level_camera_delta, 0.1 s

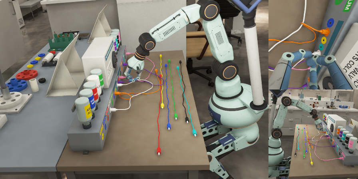R -93 662 1379, -48 87 10, -81 -49 33, 13, tips 0 -13 141, -10 -6 127, -16 9 146. Base. Camera 767, -4 47 88, 100 9 0

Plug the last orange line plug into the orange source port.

R515500524496518501501t500500500i500500500m500500500 B500500500
